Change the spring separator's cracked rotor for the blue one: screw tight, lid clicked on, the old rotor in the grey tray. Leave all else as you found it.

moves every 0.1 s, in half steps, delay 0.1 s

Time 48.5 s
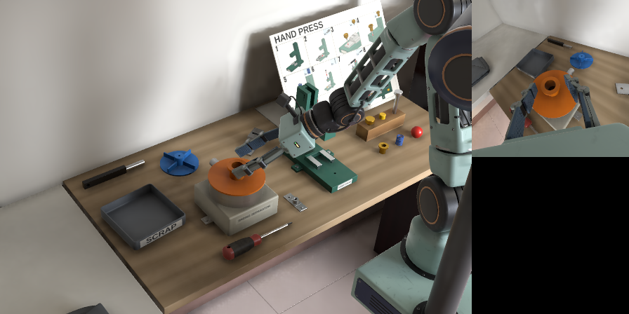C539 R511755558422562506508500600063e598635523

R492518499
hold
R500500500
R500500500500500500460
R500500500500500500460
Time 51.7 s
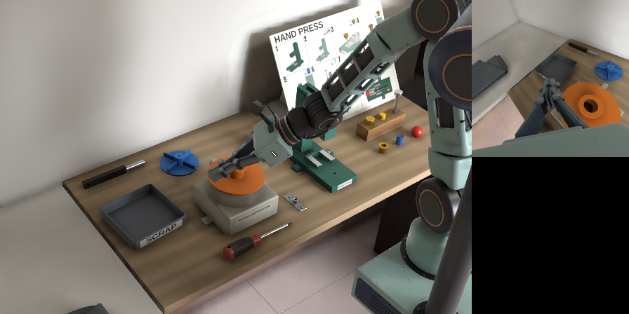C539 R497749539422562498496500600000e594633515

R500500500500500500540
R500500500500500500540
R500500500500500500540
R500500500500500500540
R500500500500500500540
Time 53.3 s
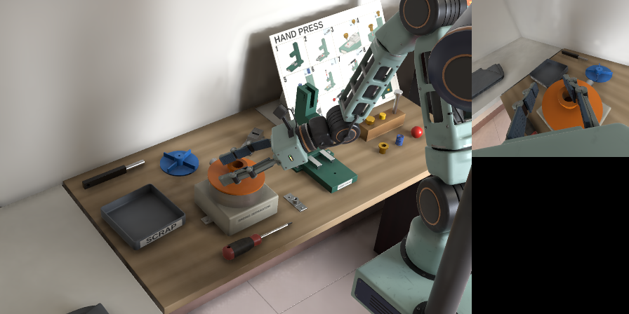C539 R505754552410543499499500600063e594640530

R535536539498504532500
R534542525496506528500
R533546519494508522500
R498502504498500494500 B500500500
hold
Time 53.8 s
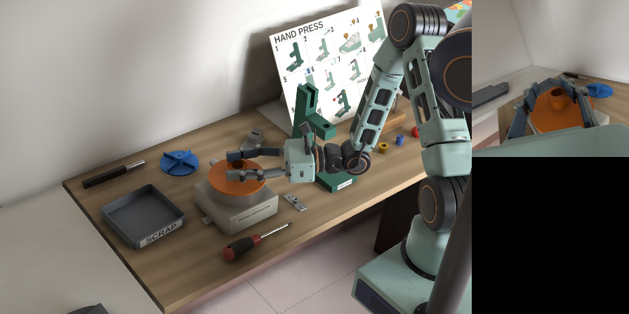C539 R507755556400509497497497600061e597663557

R500500500
hold
hold
R502506504500502502500
R509514511497502508500
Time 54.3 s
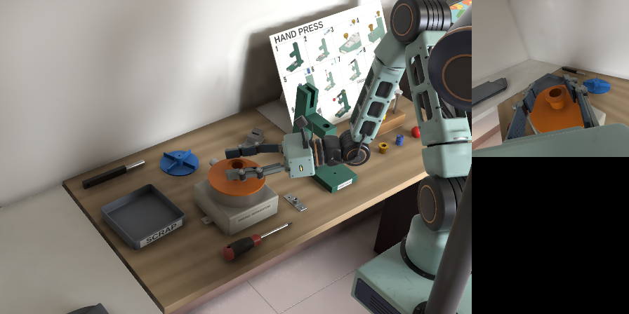C539 R507755556402518498497498600063e596657552

R517526509497504514500
R520532502497506516500
R516532499497504512500
R508526499
R502514500
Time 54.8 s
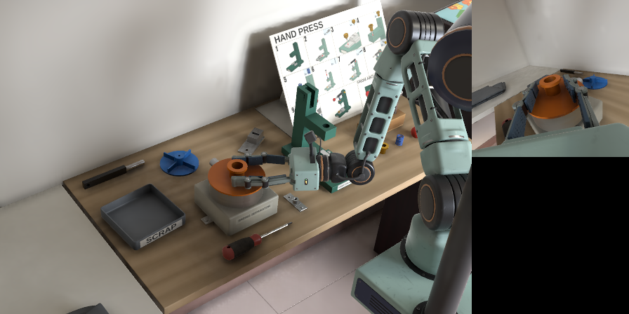C539 R511762558400508501501500600063e598670562

hold
hold
R500502500
R500500500498500498490
R500498500498500500490
R500498500500500500460
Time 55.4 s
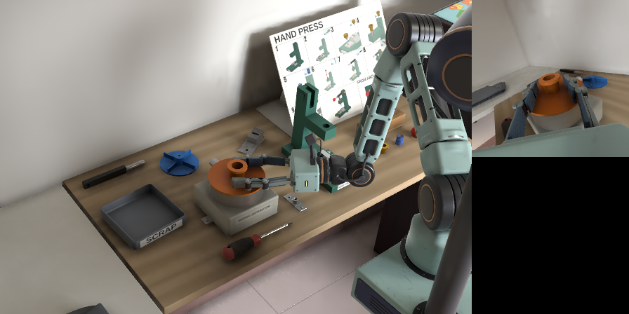C539 R511763558400507501501500600060e598672563

R500500500500500500460
R500500498500500500460
R498498496498500500464
hold
hold
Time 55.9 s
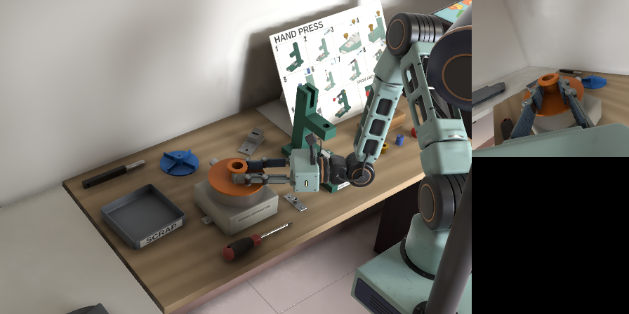C539 R511763559400507501501500600034e598672563

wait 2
R498492496
R498484496
R498478496
R500478496
R500482500
R500484500
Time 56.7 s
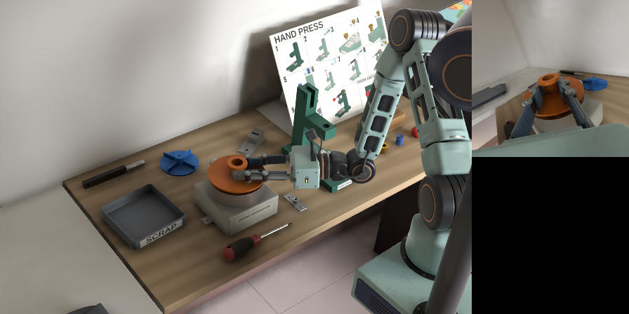C539 R511759558400508501501501600034e599668561

R500490500
hold
hold
hold
R500512502
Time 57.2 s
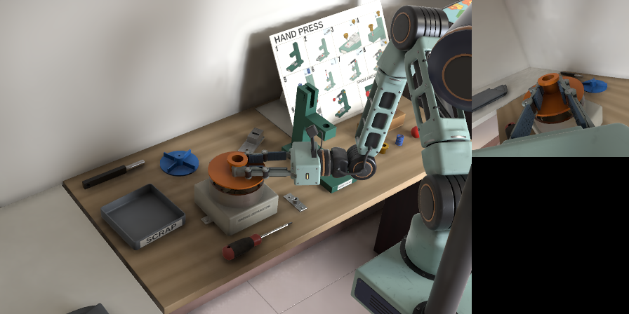C539 R511757558400507501501501600034e599666560

R500524504502500500500
R500526502
R502520500
R502512500
hold
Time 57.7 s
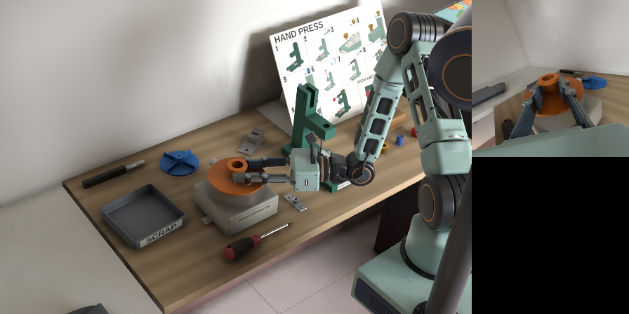C539 R511762558400507501501500600034e598671563

hold
R500500500500500500532
hold
hold
hold
hold
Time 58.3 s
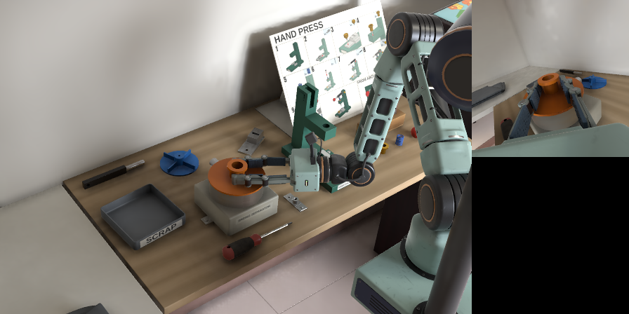C539 R511762558400507501501500600053e598671563

hold
hold
hold
R498498500499500490500
R498496500499502482500
R496494500500502476500
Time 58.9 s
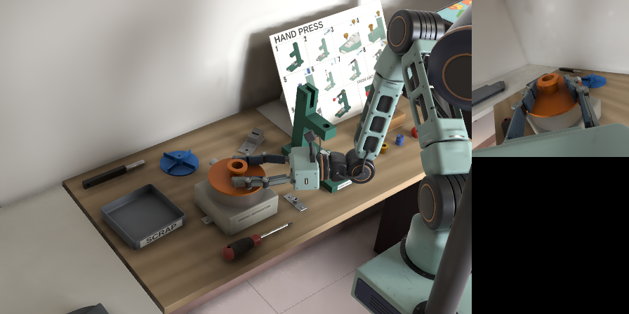C539 R511762558401512501501500600066e598669562

R496494500498504472500
R496492500498504470500
R498492500498504470500
R498492500498504470500
R498492498498504470500
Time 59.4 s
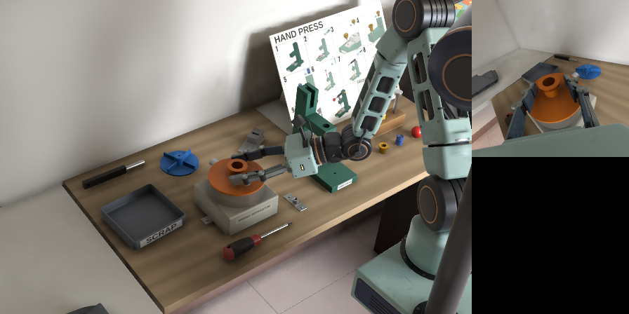C539 R510760558407537504505501600066e595651546

R498492500498502470500
R496492500498502472500
R496494502500504476500
R500496500502504480500
hold
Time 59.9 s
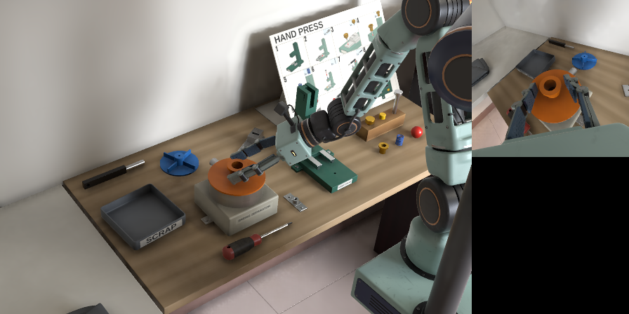C539 R510759558420559506508500600066e594639529

R500498500
hold
R500500502500500500460
R500500500500500500460
R500500500500500500460
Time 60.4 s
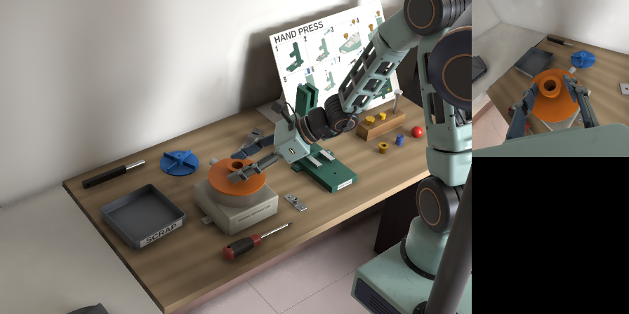C539 R510758558422562507508499600059e594637526

R500500500500500500460
R500500500500500500490
R500500500500500500490
R500500500500500500490
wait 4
R498484500500498500500
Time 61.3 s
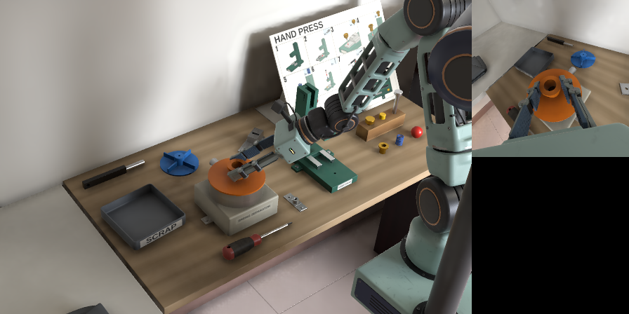C539 R510758558422562507508499600045e594637526

R494468494
R482464471500494500500
R464468445500488500500
R450480426500486500500
R441494413500486500500
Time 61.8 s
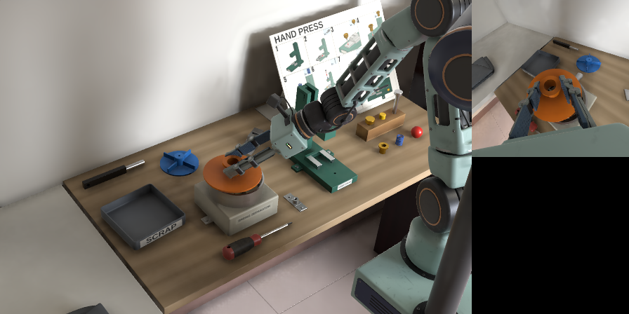C539 R506751552421562503503500600045e596634519

R437506407500488500500
R439516409500488500500
R443526411498488500500
R443536411498486500500
R444546415500486502500
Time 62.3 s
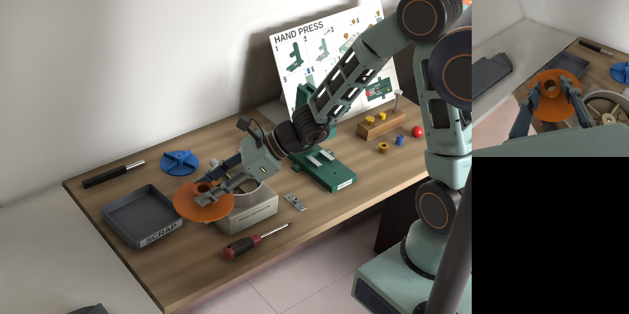C539 R490754528422562493492500600045e587635516

R448556422500488502500
R459572437500488500500
R470578452500488500500
R482570471500490502500
R493550487500494502500
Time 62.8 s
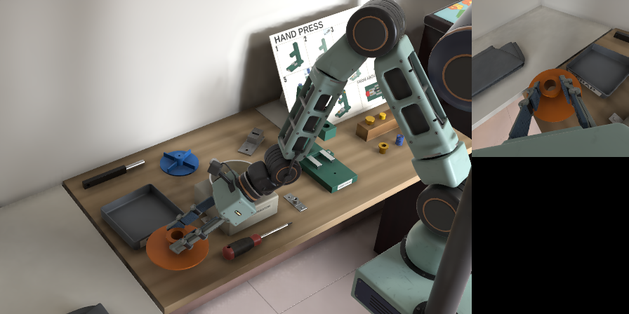C539 R477771508423562484479500598045e565647521

R498530496
R500514500
hold
R500500500
hold
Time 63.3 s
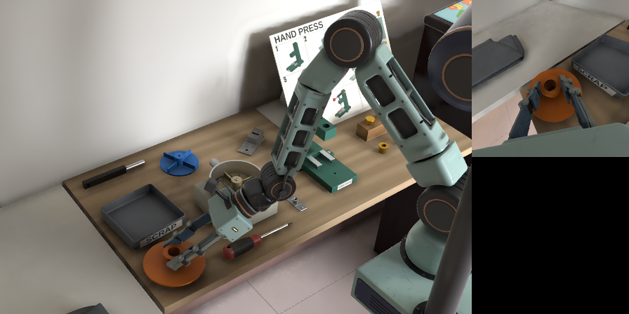C539 R476779507423561482477500597045e559653524

hold
R500506500
R500514500
R500518500
R502516500
hold
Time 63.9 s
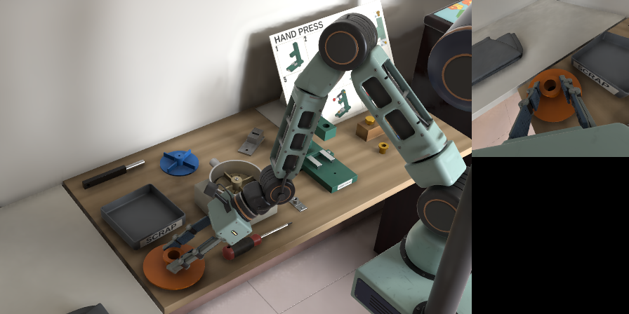C539 R476782507423561482477500597045e557655525

R500502500500500498500
R500502500
hold
R500502500500500500520
hold
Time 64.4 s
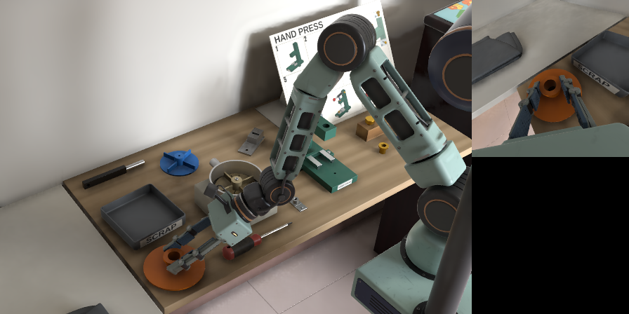C539 R476782507423561482477499597045e557655525

hold
hold
hold
hold
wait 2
R500480500504496500500
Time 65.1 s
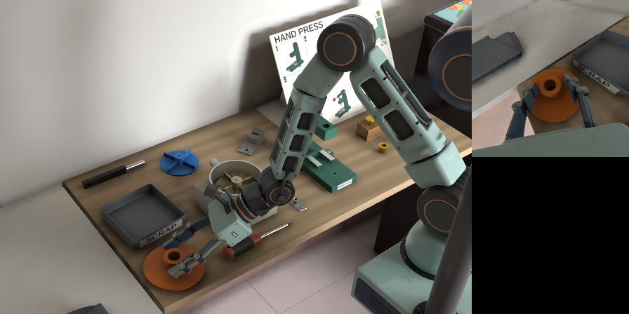C539 R476782507423562482477499597066e556656525

R500458500512490499500e531464486
R502450500530472500500e538454475
R502452500548456502497e537454463
R502448502560442501500e543454459
R506444500564434501500
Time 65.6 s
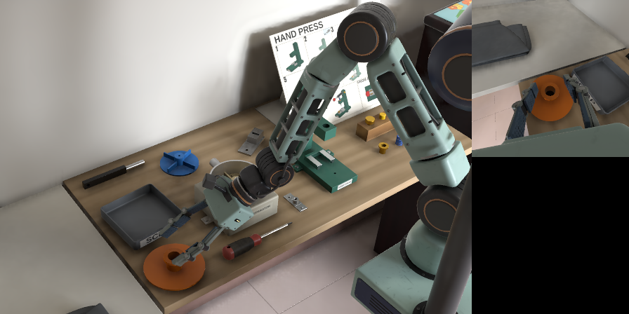C539 R476771506427566481454474585063e564647519

R508444505564430503500
R508450507558432502500
R510454505554432502500e527472456
R514454505554430502500e518472443
R518454501554424500497
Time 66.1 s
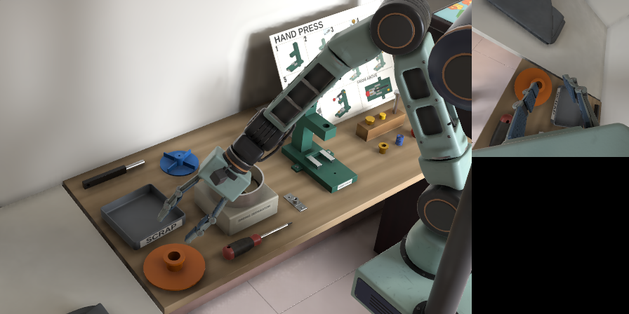C539 R479757507439576478421441515063e575637510

R523458508554418500500
R529466510552416498500
R535474511550416496500
R541484513549412494497
R547498516545412491500
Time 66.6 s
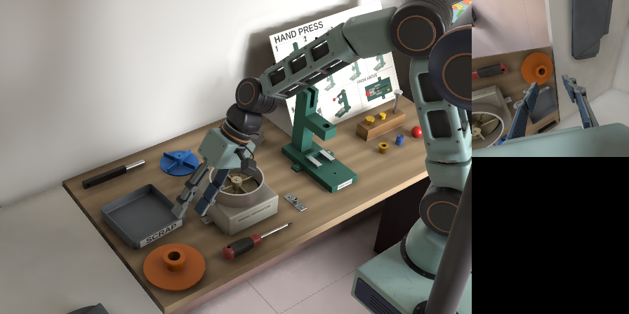C539 R487747510457588478444455430058e581632501

R551516518541412485500
R551534518540412481500
R551554520538414473495
R550570522539418463500
R547584520535426457500
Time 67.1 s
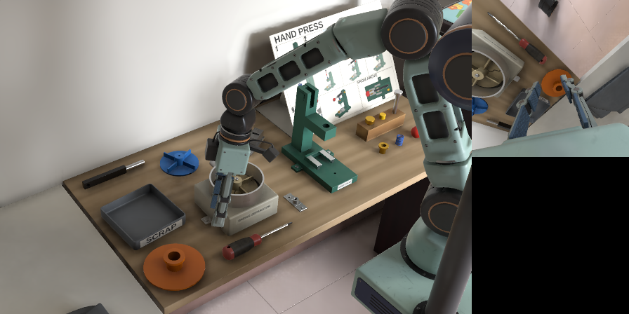C539 R500755515488599490516492402052e578633501

R541596517534436450500
R529586514530452454500
R519568510521468464500
R511544507512482479500
R506522504507492490500
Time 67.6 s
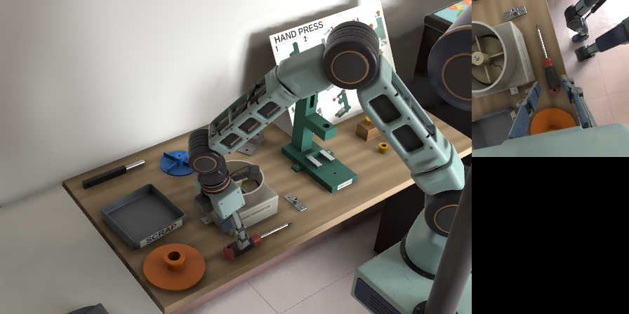C539 R509777520525595518559500419052e554647498

R502508500
hold
hold
R500500498
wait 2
R506520496
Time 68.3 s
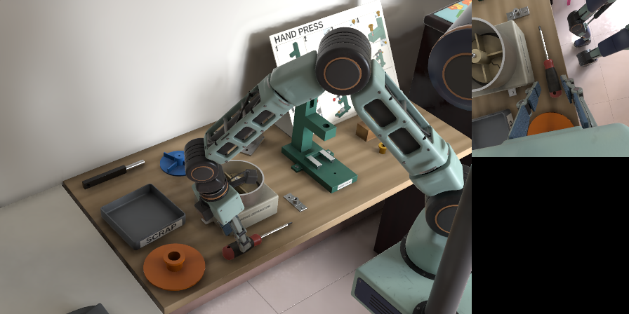C539 R509778520527594521561500421052e551649497

R510538495
R508540497500500498500
R504530500
R502518502
hold
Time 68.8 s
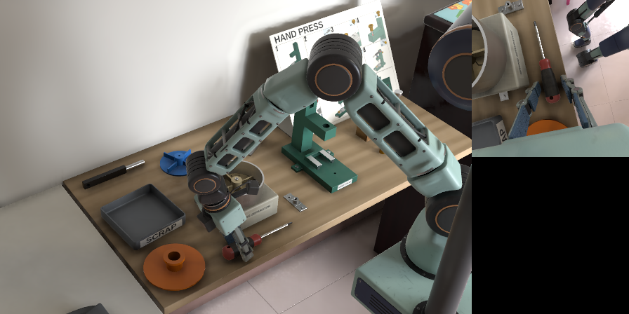C539 R511786519528594521561500420052e547653498

hold
R500504500
R500508500
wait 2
R500504500500500500490
R500500500500500502490
R500498500500500502490
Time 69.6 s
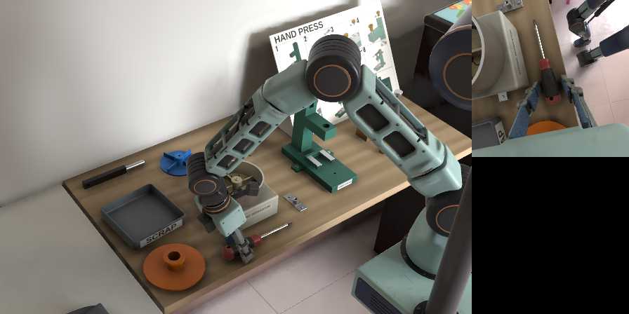C539 R511786519528594521561499420052e547653498

R500498502502500500460
R500500502500500500460
R500500500500500500464
hold
hold
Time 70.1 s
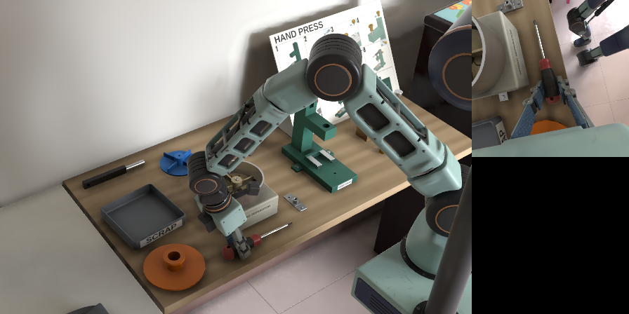C539 R511786519527594521561500420032e547653498

R502482500502510504500
R502466500503524510500e525476488
R504458502507546519500
R508460507508566523500
R513460509508578525500
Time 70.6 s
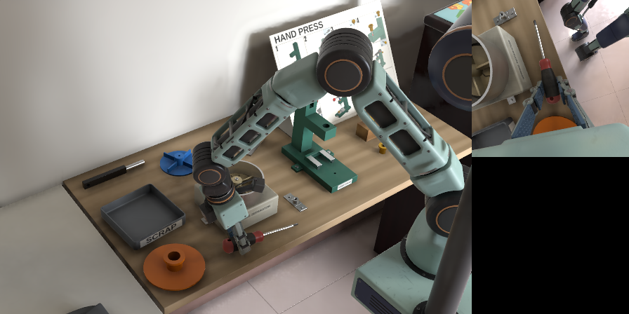C539 R511780520523595519544507411032e552648496

R515462511506582527500
R519466514506582527500
R523472518502584524500
R527476520498584522500
R528480522496586522500
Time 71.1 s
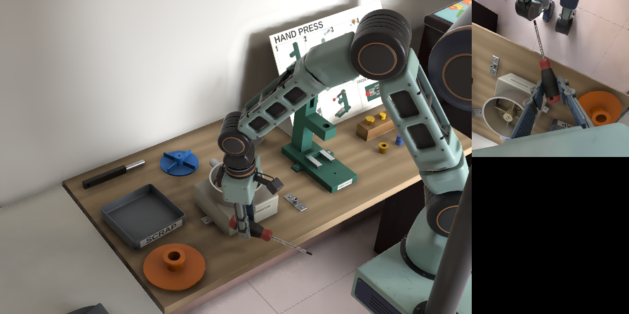C539 R516771523510599510467513407032e566638494

R530486522494586520500
R532492523493584517500
R532500525489586515500
R532506525487586515500
R528514522485584513500
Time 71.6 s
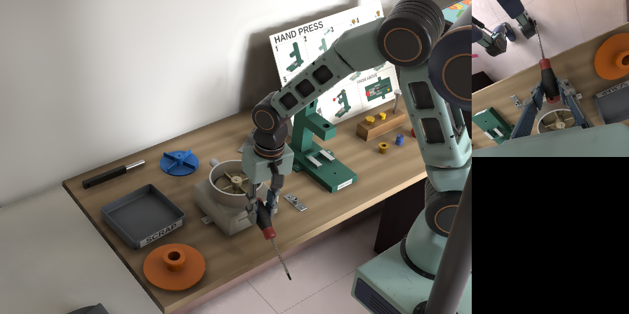C539 R524768529496600501408497461032e577633496

R529520520483584513500
R525528516481582511500
R521532514477584510500
R515538511475582508500e483514537
R513540509473580506500e479518540
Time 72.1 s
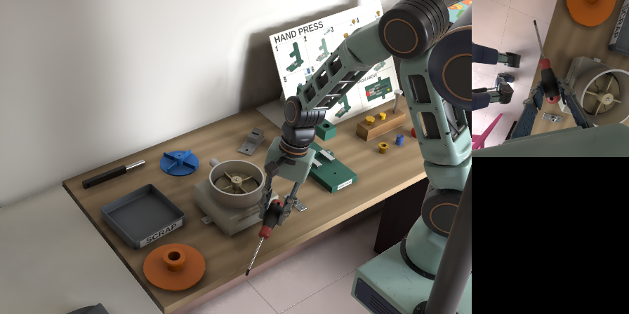C539 R531774534482598492410487542032e578634503

R510540505474572504500e478522544
R504536502476560504500e483522543
R502534500484542503500e483522537
R502528500492524501500e486520527
R502516500
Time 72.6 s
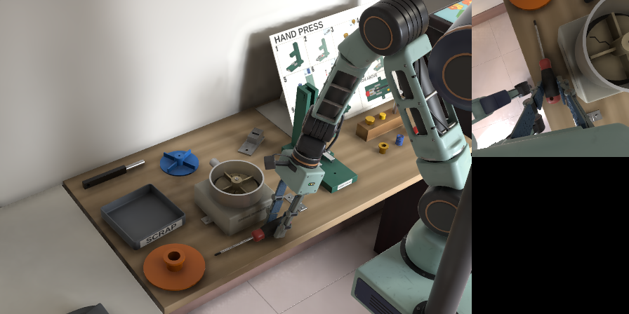C539 R533785536471595485451499587032e573639514

R500506500498502500500
hold
hold
R498502500502500500520
R498498500
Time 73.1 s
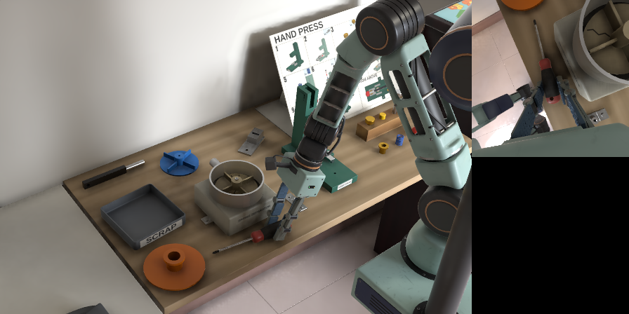C539 R533786536470594484455501589032e572640516

hold
hold
hold
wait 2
R502496498491498515500
R504492498483498533500
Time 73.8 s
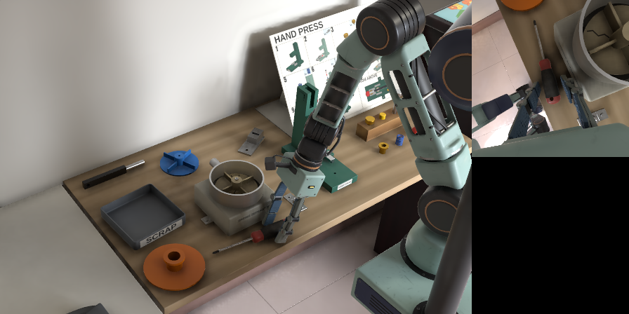C539 R533786536470594485455500589052e572640515

R504494500476500546500
R502498500472500556500
R502502502469500562500
R502502502471502560500e530604633
R502502502476502548500
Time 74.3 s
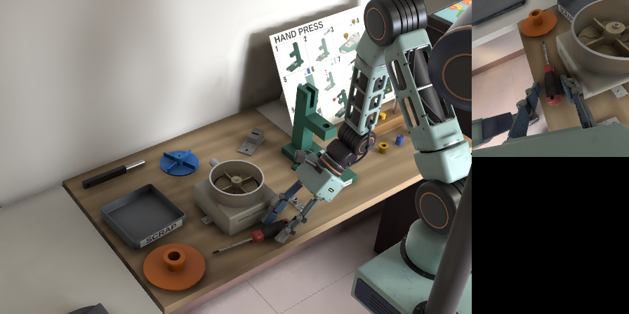C539 R534785536435568466454500589052e581651541

R502502502483500533500
R502502500491500517500
R500502498
R500502498500500502500
hold
